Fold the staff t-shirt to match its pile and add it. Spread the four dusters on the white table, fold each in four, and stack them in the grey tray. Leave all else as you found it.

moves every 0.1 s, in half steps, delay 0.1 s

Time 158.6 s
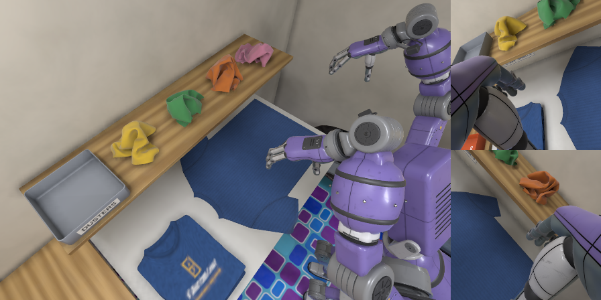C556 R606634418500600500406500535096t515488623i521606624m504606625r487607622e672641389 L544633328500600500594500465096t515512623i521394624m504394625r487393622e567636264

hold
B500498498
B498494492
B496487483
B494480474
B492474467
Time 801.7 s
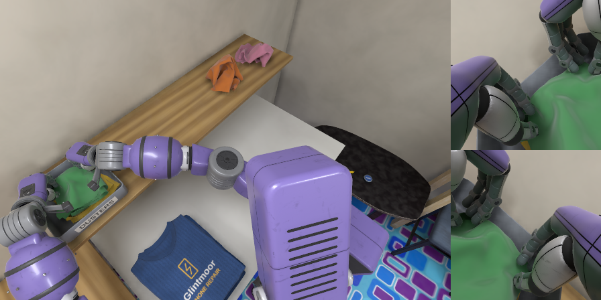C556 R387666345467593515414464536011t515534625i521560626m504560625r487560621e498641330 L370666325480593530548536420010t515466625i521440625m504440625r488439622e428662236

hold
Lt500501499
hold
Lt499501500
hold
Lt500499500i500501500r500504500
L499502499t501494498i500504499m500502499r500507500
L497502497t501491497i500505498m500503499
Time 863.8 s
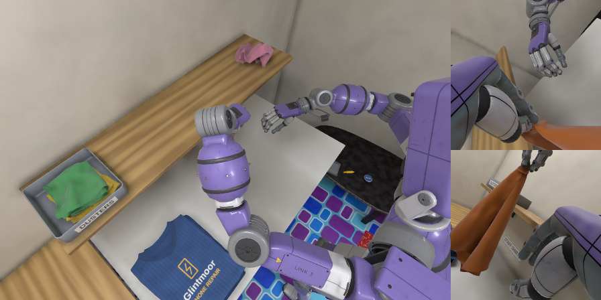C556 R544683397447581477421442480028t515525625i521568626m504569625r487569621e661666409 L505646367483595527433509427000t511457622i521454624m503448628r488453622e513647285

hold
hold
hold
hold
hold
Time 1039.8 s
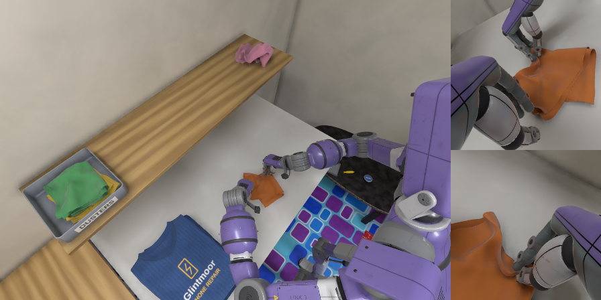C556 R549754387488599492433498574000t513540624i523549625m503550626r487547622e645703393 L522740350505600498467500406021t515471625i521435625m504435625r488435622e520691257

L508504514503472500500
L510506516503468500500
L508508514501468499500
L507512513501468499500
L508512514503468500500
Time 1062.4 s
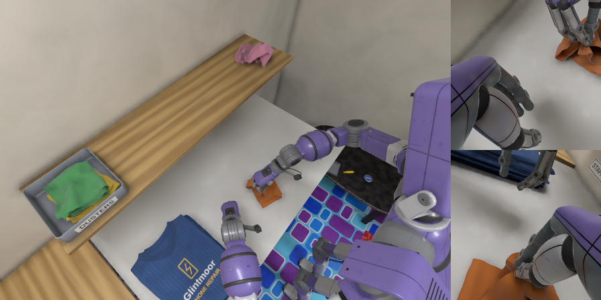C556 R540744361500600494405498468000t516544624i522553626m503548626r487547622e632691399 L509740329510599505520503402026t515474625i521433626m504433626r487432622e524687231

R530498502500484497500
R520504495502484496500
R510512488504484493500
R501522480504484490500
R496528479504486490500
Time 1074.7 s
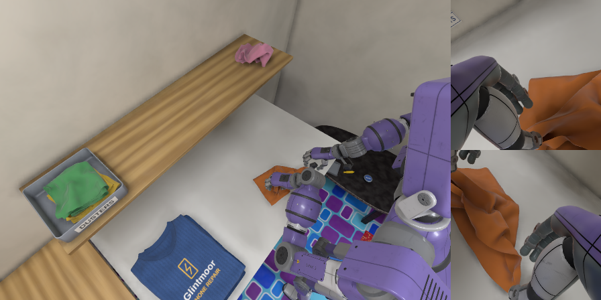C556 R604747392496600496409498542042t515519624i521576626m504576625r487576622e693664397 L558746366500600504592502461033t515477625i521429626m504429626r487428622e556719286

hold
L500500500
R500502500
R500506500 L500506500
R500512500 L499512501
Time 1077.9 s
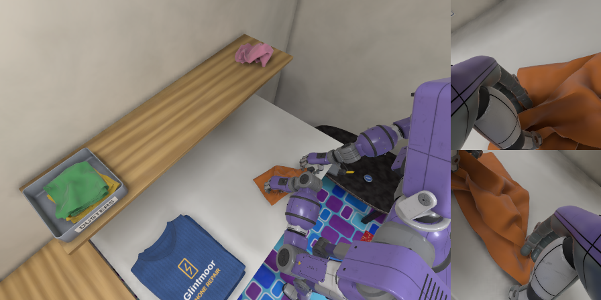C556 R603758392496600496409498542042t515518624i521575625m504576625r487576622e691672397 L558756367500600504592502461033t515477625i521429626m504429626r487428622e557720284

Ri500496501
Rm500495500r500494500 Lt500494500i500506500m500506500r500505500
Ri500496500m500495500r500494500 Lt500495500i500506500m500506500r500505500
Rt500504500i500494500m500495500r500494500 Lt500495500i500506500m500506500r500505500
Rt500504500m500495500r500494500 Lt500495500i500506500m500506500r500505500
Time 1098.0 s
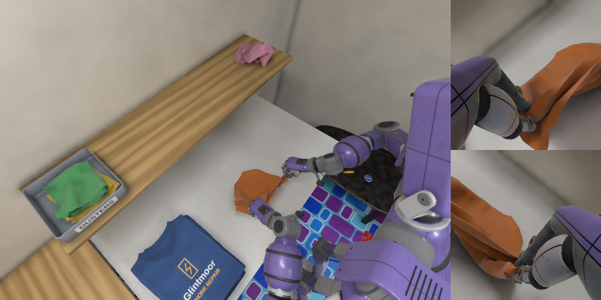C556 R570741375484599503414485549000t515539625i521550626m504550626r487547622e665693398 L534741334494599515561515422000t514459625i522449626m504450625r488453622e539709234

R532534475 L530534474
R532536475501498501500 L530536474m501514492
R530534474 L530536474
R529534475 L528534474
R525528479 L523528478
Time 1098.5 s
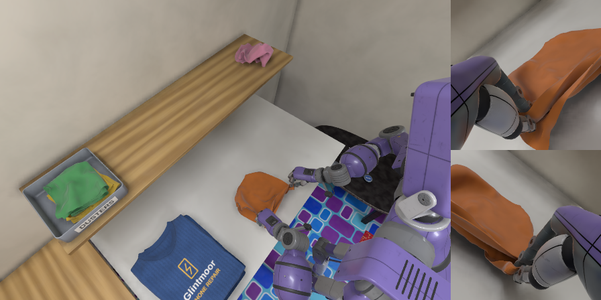C556 R578749368482598503414483547000t515539625i521550626m504550626r487547622e672696394 L542750327493598516560517421000t514459624i522449626m503450625r488453622e546709225

R519522485 L517520483
R509510492 L510510493
R503504497 L503504497
hold
hold
Rt506545473i496473485 Lt507457474m502513493r500499500
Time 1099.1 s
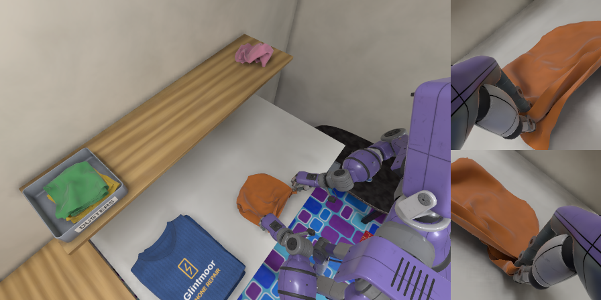C556 R581753366482598503414483547000t515539625i521550626m504550626r487547622e675698392 L545753324493598516560517421000t514459624i522449626m503451625r488453622e549709222

Rt504533482i498482491m501492494r500505500 Lt505469484i497518491m502506496r499494500
Rt501508495i499502498m500507499r499514501 Lt502494496i499499498m501492499r500489500
Rt500490499i500515500m500514500r500516501 Lt501512500i499485501m500486500r499482500
Rt500486500i500519501m500515500r501511500 Lt500517500i499484499m499484500r500485500
Rt499483501i500516499m501515499r501509499 Lt500518501i499484499m500487501
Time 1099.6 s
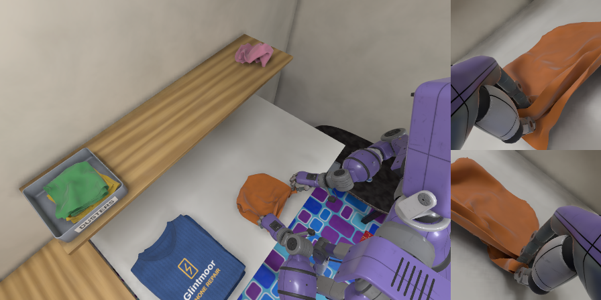C556 R581753366482598503414483547007t516537623i521559625m504559626r487561623e675697392 L545753324493599516560517421007t515462623i521441626m504440625r487439622e549709222

Rt499492500i500506499m500506499 Lt500508500i499494499m500494500r501495500
Rt500498500i500499499m500501500 Li500499500m500499500
Lt500499500
R503500500t501507499i499500500m500501500r500498500 Li500502500
Rt501515497i500497499m500498499 L500502497
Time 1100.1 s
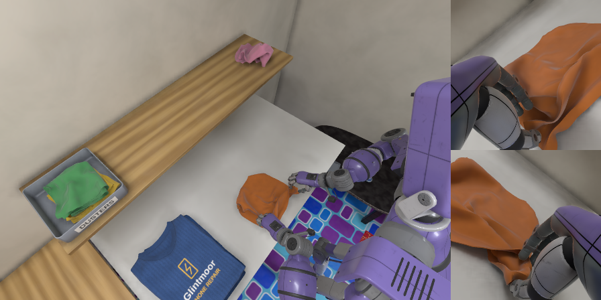C556 R581753366482598503414483547027t515526624i521568625m504568625r488568622e675697392 L545753324493599516560517421027t515474624i521432625m504432625r488432622e549709222

R504502502t501518495i500494498m500497498e500492506 L500502494
R506502500499500499500t501513497m500497499r500499500 L502502493
R510504502499500496500t500504499i500498500r500498500 L500502492497500497500
R514504500497500494500t500497502i500501501m500500501 L502504487496500496500
R518504499497500494500t499494503i500502502r500498500 L503504483494502497500
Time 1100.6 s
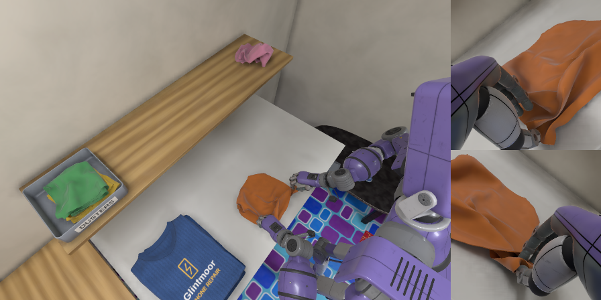C556 R583754366484599503413485547006t516543620i521563624m504566624r488565621e675696393 L545754322495599515560515421026t515474624i521433625m504432625r488432622e549708221

R523504498496500496500t499494503i500502501r500498500 L505506479494502497500
R526504498496500496500m500499500r500498500 L505504476496500496500
R524502499497500494500m500498500r500497500 L503502475497500497500
R523500501t500498500 L505498476497500497500
R523496501499498496500 L503494477496500498500
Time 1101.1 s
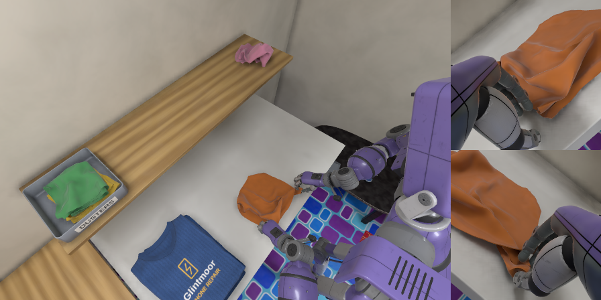C556 R588754365488599500413490548014t515536624i521565625m504565625r488561621e678693393 L546755316497599511559510420026t515474624i521433625m504432625r488432622e548705217

R516484502 L500484486
R507472504 L496474493499500499500
R496462510t500492501i500502501m500503501r500507500 L489462503e476484504
R487454515 L484454510
R478452518r500506500 L480452516
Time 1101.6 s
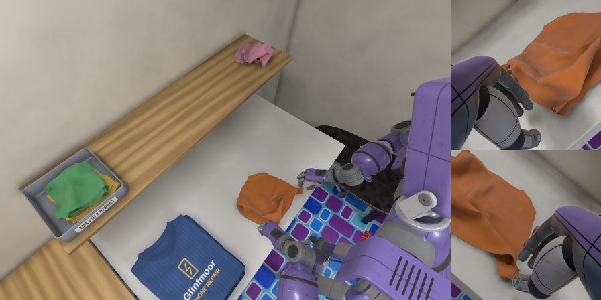C556 R591748367490599499412491547020t515531624i521566625m504565625r488564621e681688395 L545748314499600510560509420026t515474624i521433625m504432625r488432622e545701215

R476454518t500497500 L480454522
R483472511m500501500 L487472515
L496488507
hold
L500500500
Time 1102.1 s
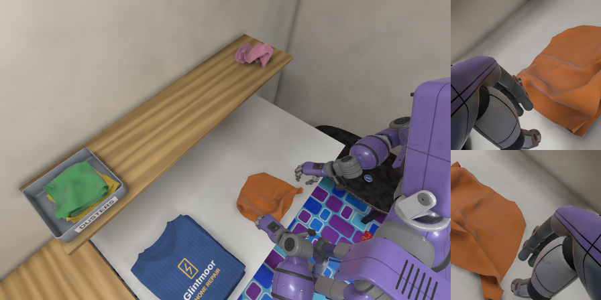C556 R587740370490599499412491547026t515527624i521567626m504567626r488568622e678686398 L542741317499600510560508420026t515474624i521433625m504432625r488432622e540700219

R500500500t500499500i500501499m500501499r500501500 Lt500499500i500501500m500501500r500501500
R496498496500494500500 L493500501t501495500i500502500
R490496490500486500500i500501500m500501500r500501500 L486500502500502500500t500499500i500501500
R483496483499478499500t500499500 L477498505t500495499i500503500m500502500r500501500
R478494477499472499500 L472498508500502500500t500502500i500499500m500501500
R477494473499468499500 L471498511500502500500
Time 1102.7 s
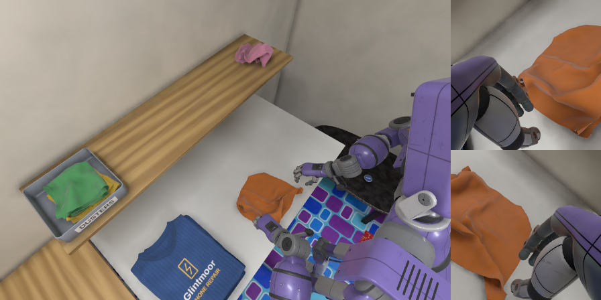C556 R585740368490600498408492539028t515526624i521568625m504569625r488569622e677686398 L539740318499600509559508420022t515471624i521435625m504433625r488433622e539699219

R477496470501468499500e474498511 L470500512500504500500
R477496467501468499500e469500511 L470500512
R474496467499466499500 L467498512500502500500
R473498465499466499500 L471500513499502499500
R473498463499468499500 L473498515
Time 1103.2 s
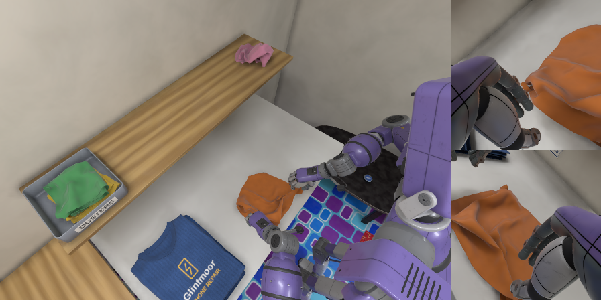C556 R579739360493600496401493511028t515525624i521568626m504569625r488569622e670686400 L532740321499600509557508418024t515473624i521433625m504434625r488433622e536697221

R473500463499470499500 L474500516500502500500
R473498463499468499500 L471500516500504500500
R473500463500468500500 L474500519
R470500460500468500500 L474500519500504500500
R471502455501468499500 L474502522500504500500
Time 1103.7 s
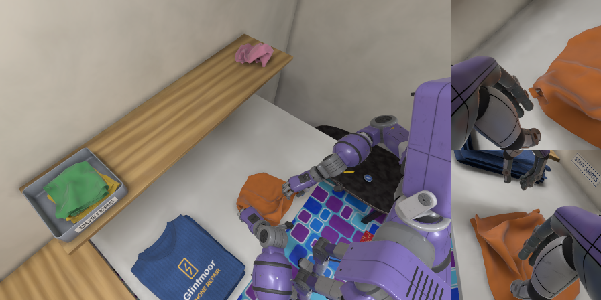C556 R572739350495600494402494483028t515525624i521568626m504569625r488569622e659689402 L525740325500600509555507417024t515473624i521433625m504434625r488433622e534697225

R471504453503468500500 L474504522499504499500
R472508450503466503500 L475506523
R470512448503466503500 L473508523499504499500
R473516446501468501500e435508490 L474512525499504499500
R470518440501468501500e431508486 L474514525499504499500
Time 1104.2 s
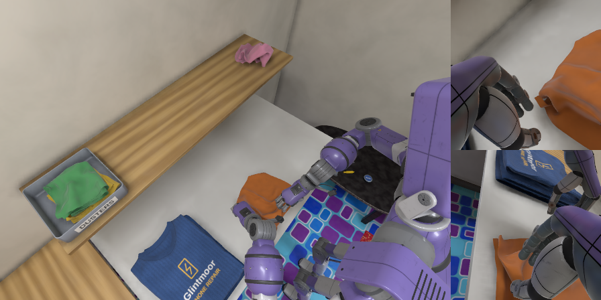C556 R564740338496600495411494455028t515525624i521568626m504569625r488569622e644692400 L518742331501600507552506415024t515473624i521433625m504434625r488433622e531699231

R470520440501468501500 L475516526499504499500
R472518441503470503500 L475514526500504500500
R477518450501476501500 L480514522500504500500
R484512463501482501500 L487510515
R491506479 L493506510
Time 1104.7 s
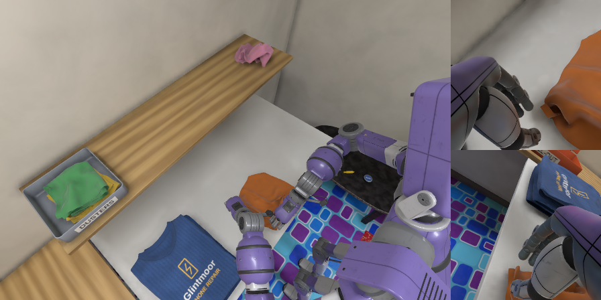C556 R557745323496600496426495433028t515525624i521568626m504569625r488569622e628694395 L512745337502600506549504413024t515473624i521433625m504434625r488433622e530701238

L498502504500500500500
R500500500500500500500
hold
R500502500 Lt500504500i500496500m500495500r500496500
R500508500499500501500 L501502504503502500500t500510500i500491500m500490500r500490500
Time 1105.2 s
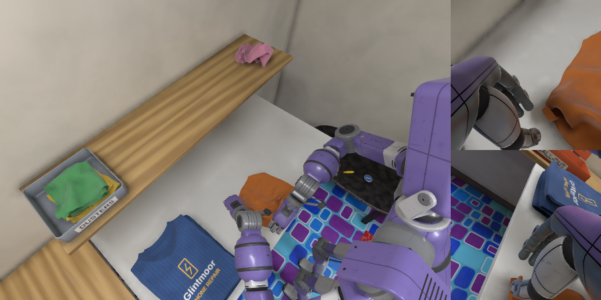C556 R556746320496600496430495429028t515525624i521568626m504569625r488569622e625694394 L511746339503600506549504413024t515473624i521433625m504434625r488433622e529701240

R500514497497500503500 L504506513507504499500t500512500i500488500m500487500r500488500
R500520497496500504500 L507510519513508496500e500500500
R500524497496500504500 L507512521517510495500
R497526500496500504500 L504514518516508496500
R496524501 L508518517509506497500r500499500
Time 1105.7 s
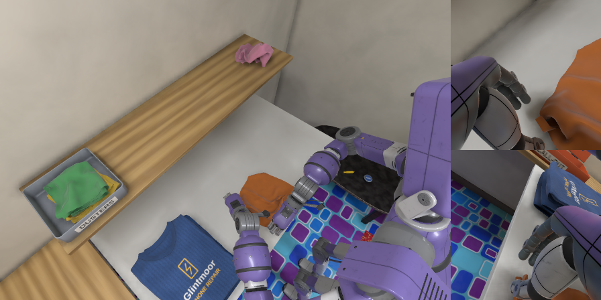C556 R556751320494600493430491429028t515525624i521568626m504569625r488569622e627697393 L512748343506599515544511411049t515485624i521421625m504420625r488421622e530701239

R494520506 L507520513504502499500
R491518508 L505518511
R488514508 L505518509
R488510508 L504516507
R488506511 L503514506
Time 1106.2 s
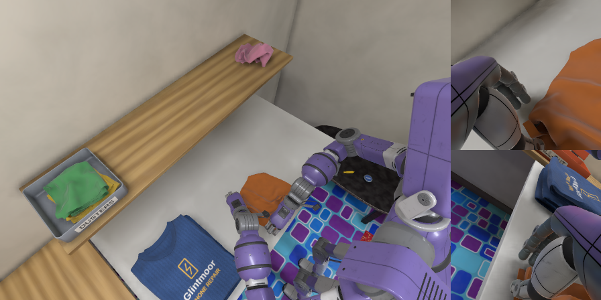C556 R554755321493599493430490429028t515525624i521568626m504569625r488569622e627698392 L514753346507598518543513411050t515486624i521421625m504420625r488420622e531704241

R487504512 L503510506
R488502511 L503506503
R491502508 L501506501
R496500504
hold
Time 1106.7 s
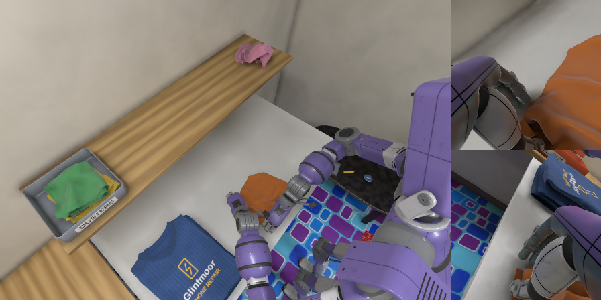C556 R551756324493599493430490429028t515525624i521568626m504569625r488569622e626697393 L514755347507598518543513411050t515486624i521421625m504420625r488420622e532705242

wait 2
R500502500
R500504500 L500502500
R499504499 L500506500
R499504499 L500506500
R500504500 L500506500
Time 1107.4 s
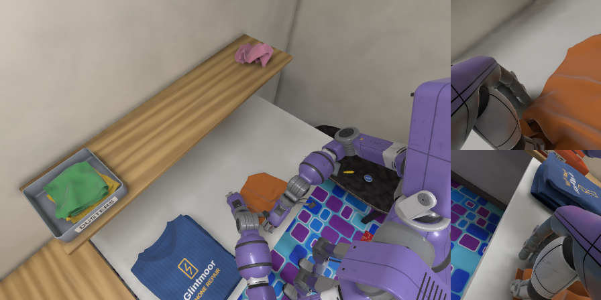C556 R551757324493599493430490429028t515525624i521568626m504569625r488569622e626697392 L514756347507598518543513411050t515486624i521421625m504420625r488420622e533706243

R500506500 L501506501
R500506500 L501506501
R500506500 L501506501
hold
R500504500 Lt500500501
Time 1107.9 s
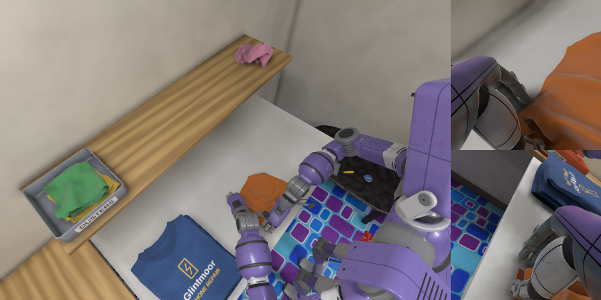C556 R551757324493599493430490429028t515525624i521568626m504569625r488569622e626697392 L514756347507598518543513411050t515486624i521421625m504420625r488420622e533706243

hold
L500508500
Rt501500501 L500508500
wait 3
Rt501499500 L500508500
L496506498
L490504498
L487504498
L484504498
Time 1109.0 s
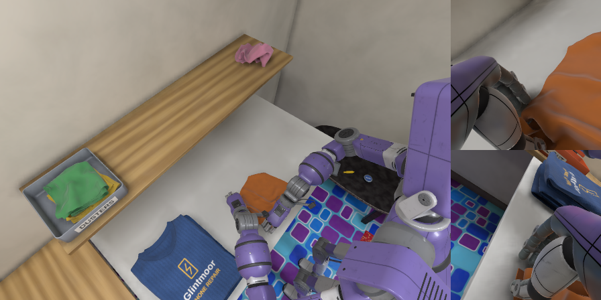C556 R551757324493599493430490429028t515525624i521568626m504569625r488569622e626697392 L514756347507598518543513411050t516486625i521421625m504420625r488420622e532706243

L482504498
L482506498
L484506498t497500499
L483506497
L482506495
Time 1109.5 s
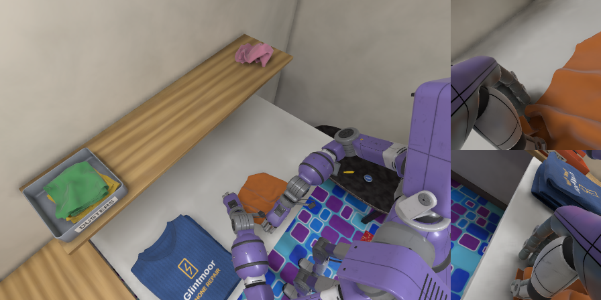C556 R551757324493599493430490429028t515525624i521568626m504569625r488569622e626697392 L510756347507598518543513411050t517485625i521421625m504420625r488420622e531704244

L483504497t497501500
L484504498
L482506498
L483506497t497502500
L486506497
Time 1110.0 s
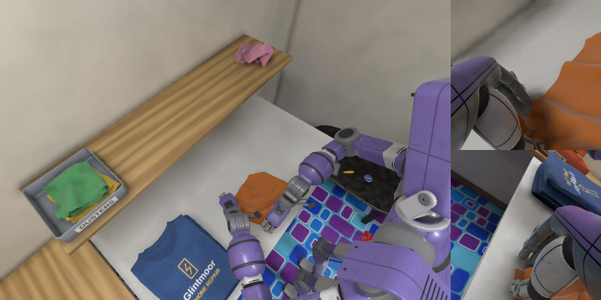C556 R551757324493599493430490429028t515525624i521568626m504569625r488569622e626697392 L506756347507598518543513411050t515485624i521421625m504420625r488420622e530703244

hold
Lt497501501
hold
hold
L496506501
L490506504501498501500
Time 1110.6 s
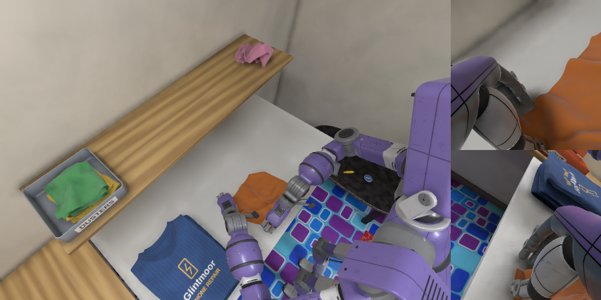C556 R551757324493599493430490429028t515525624i521568626m504569625r488569622e626697392 L504756346507598518543513411050t515486625i521421625m504420625r488420622e530703244

L487506507501496501500
L486506508500496500500
L486504508500496500500
L486504508501494501500
L486504508501494501500t498498499
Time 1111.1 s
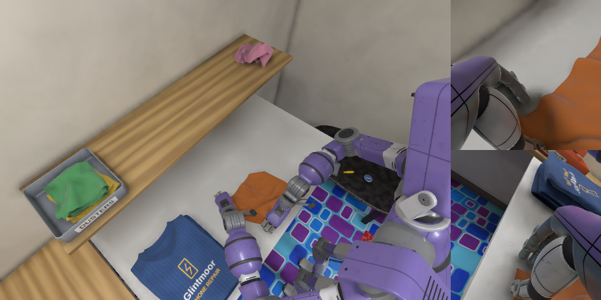C556 R551757324493599493430490429028t515525624i521568626m504569625r488569622e626697392 L502756348507598518545513412052t514488625i521421625m504420625r488420622e529703247

L486504508501496501500t499498499
L484504510501496501500
L486502511501494501500t500498499
Rt501499500 L486502511t500499500
L486502511501494501500t501499500
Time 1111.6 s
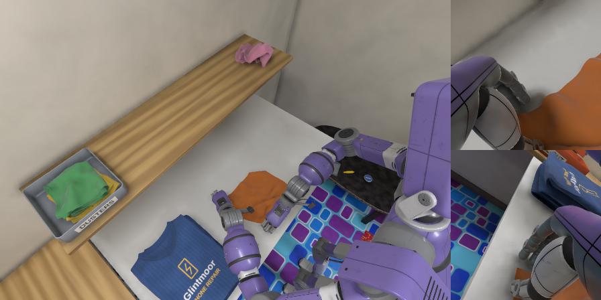C556 R551757324493599493430490429028t515525624i521568626m504569625r488569622e626697392 L498756350505598518549514414050t513486624i521421625m504420625r488420622e529704249

L486502508
L486502508500494500500
L488504508
L491504508500496500500t500499500
L493502504t500499501
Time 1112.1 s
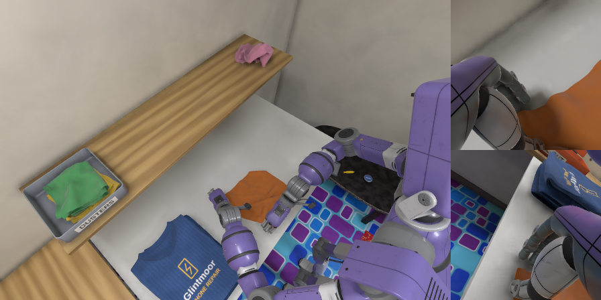C556 R551757324493599493430490429028t515525624i521568626m504569625r488569622e626697392 L495756353504598519553514416050t515486624i521421625m504420625r488420622e529704253

hold
Rt501499501 Lt500500501
L500504500
hold
R500502500 L500502500t500494499i500505500m500505500r500506500
R500498500499498499500 L500498500500498500500t500489499i500511500m500511500r500511500
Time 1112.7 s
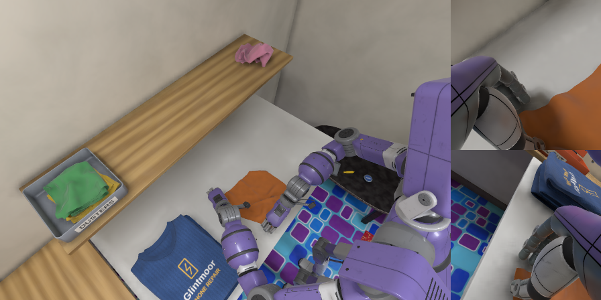C556 R551757324493599493430490429028t515525625i521568626m504569625r488569622e626697392 L494756353504598519554514417050t515485625i521421625m504420625r488420622e529704254

R500492500499496499500t500499500 L499492501497498500500t500494499i500503500m500501500r500505500
R499486501499494499500 L498484504496496501500t501480496i500510498m500505499r500504500
R496486504499492496500t499500500 L500484506493496501500t503466488i500518495m500509497r500503500
R494492508500492494500 L503492509490498501500t504460483i499524493m500514496
R490496512502492493500t500501500 L503498511489500503500t499512504i500496502m500500501
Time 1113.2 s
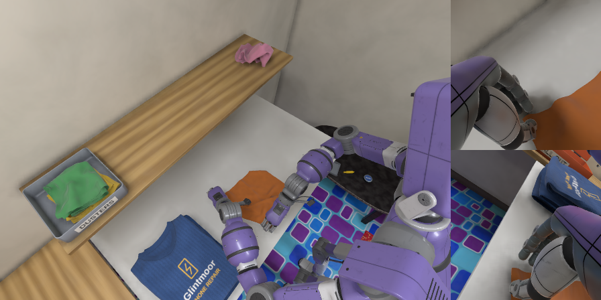C556 R550755324496600492433491426029t515524625i521568626m504569625r488569622e624695393 L494754354503599515556511418003t517455618i521440622m504433623r488430622e529704255

R487498515503490492500 L502502514487500501500t498525509m500496503
R488502514503492492500 L503506511489500500500m500495503
R491506508503494494500 L503508509493500498500
R496508504 L500510503496500498500
R499510501503500497500 L500512500496500498500
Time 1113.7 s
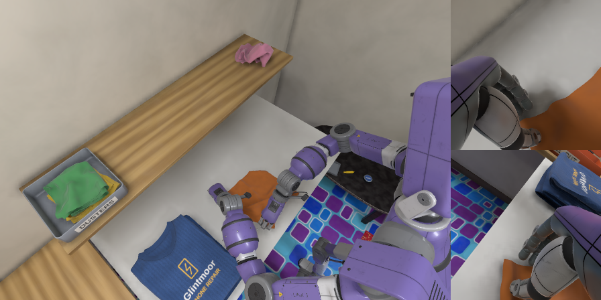C556 R548755327502600494438496422028t515525625i521568626m504569625r488569622e619691393 L494755356503600506556504417028t515474625i521432625m504431625r488431622e528703261

R500510500 L500510500
R500506500
L500502500
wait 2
R500502500 L500502500
R500506500 L500506500
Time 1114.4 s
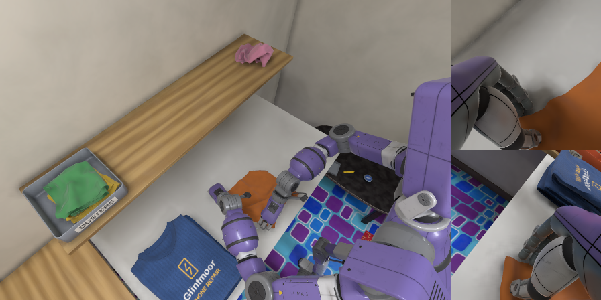C556 R548756327503600495438498422028t515525625i521568626m504569625r488569622e618692393 L494756356503600505556502417028t515475625i521432625m504431625r488431622e528704262

R501508499 L500508500
R501508499 L500508500
R500508500 L500508500
Rt500500499 L500510500
R501508499 L500512500
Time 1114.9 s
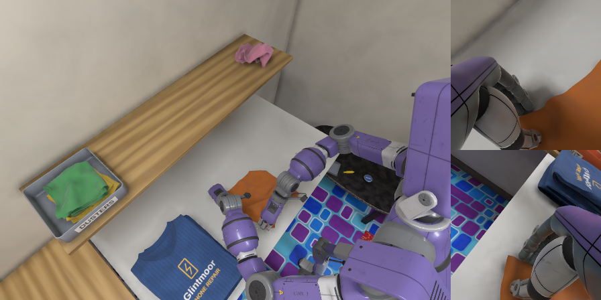C556 R548757327503600495438498422029t515525625i521568626m504569625r488569622e618692392 L494757356503600505556502417028t515475625i521432625m504431625r488431622e529704262

hold
Rt500501500 L501510499
R500508500 Lt501499500
hold
hold
Rt500502500 L500508500t501499500
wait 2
R501506501t500505500i500494500m500495500r500495500 Lt501495500i500504500m500505500r500506500
Rt500504500 L500508497
R503506503t500504500i500494500m500495500r500495500 L502508496i500504500m500505500r500506500
R503508503t500504500i500494500m500495500r500495500 L503508494t500495500i500504500m500505500r500506500
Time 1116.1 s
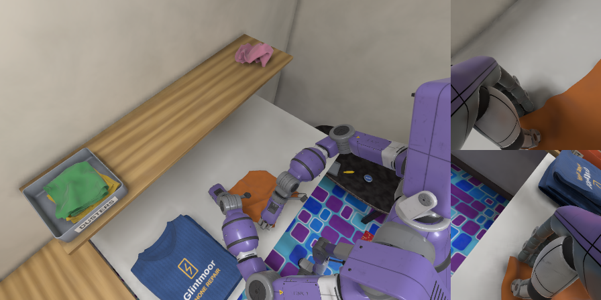C556 R548758327503600495438498422023t515527624i521564626m504565625r488565622e618692392 L494757356503600505556502417023t515473624i521435625m504435625r488436622e529704263

R503508503i500494500m500495500r500495500 Li500504500m500505500r500506500
R503508503t500504500i500494499m500495500r500495500 L502510496t500496500i500505500m500505500r500506500
R503508503t500504500i500494499m500495500r500495500 L502510496t501495500i500505500m500505500r500506500
R503506503t500505500i500494500m500495500r500495500 L503510494t501495500i500505500m500505500r500506500
R503508503t500505500m500495500r500495500 Lt500495500i500505500m500506500r500506500
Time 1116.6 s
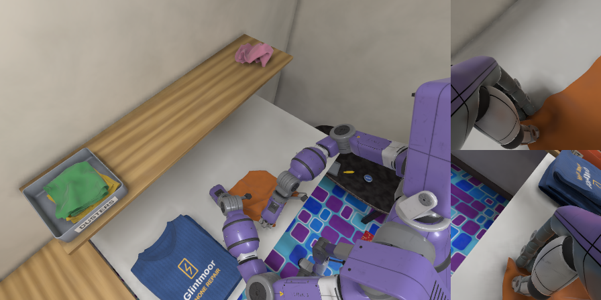C556 R548758328503600495438498422011t515530624i521556625m504558625r487558622e618692393 L495757355503600505556502417012t515468625i521441625m504442626r488444622e529704261

R503508503t500505500i500495500m500495500r500495500 L502510496t500494500i500505500m500506500r500506499
R504508504t500505500i500494499m500495500r500495500 L502510496t500494500i500506500m500506500r500505499
Rt500505500m500495500r500495500 L503510494t501499500i500506500m500506500
R503508503t500506500m500495500r500495500 Li500507498
Rt500502499i500498499m501500500 Lt501489497i499507497m500503498
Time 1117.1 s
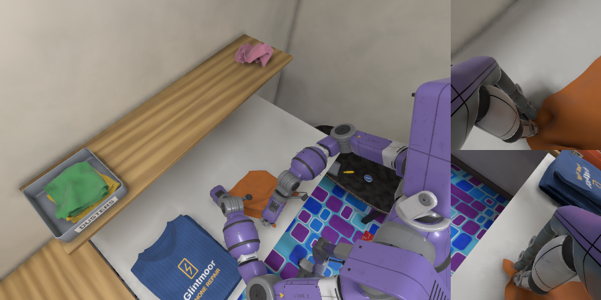C556 R549757328502600495438498422000t515536625i521550626m504550625r487550622e619692393 L496757354503600505556502417000t515464625i521447626m504451626r488453621e529704260

Rt502519493i498489495m501496497 Lt503471488i498514493m501507495
R501508501t504534484i497479490m501491495 Lt506457478i498521489m502511493
Rt506543475i497473485m501487493 Lt507454473i499524486m502513492
hold
hold
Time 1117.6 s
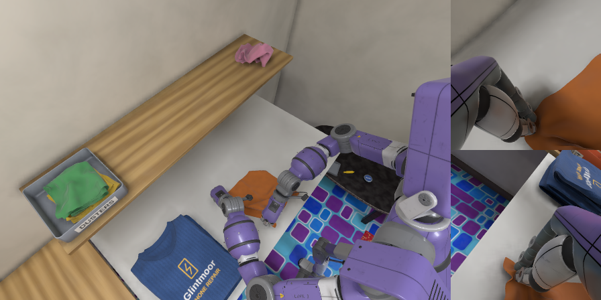C556 R549758329503600495438498422000t515540624i521549625m504547625r487547622e619692393 L496757354503600505556502417000t513461624i520451625m502452625r488453621e529705260

Lt508459475
Li497522487
Lt508459475i497523487m503514492
hold
hold
hold
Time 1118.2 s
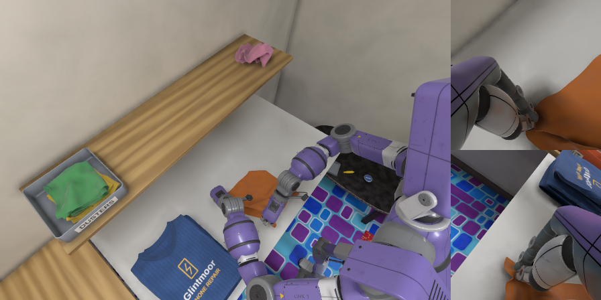C556 R549758329503600495438498422000t515541624i521549625m504547624r487547622e619692393 L496757354503600505556503417000t513456623i522452625m503451626r488453621e529705260

hold
hold
Li496525486
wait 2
R500502503 L500506500
R500496503 L500500500
R500486503 L501488501
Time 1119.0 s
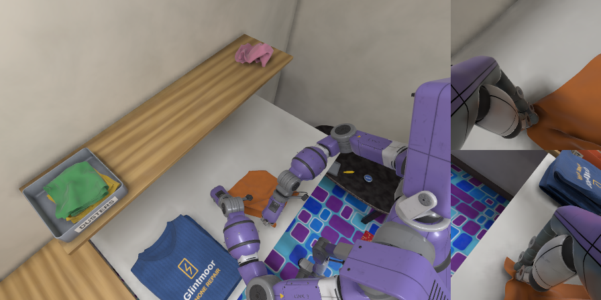C556 R549758329503600495438498422000t514541624i521549625m504547624r487547622e619692393 L496757354503600505556502417000t513453622i521454624m502451626r488453621e529705260

R500476503 L503478503t508464477m503516491
R501470504 L504470504
R503470506 L506470506
R504472507 L505472509
R504474507 L507474510
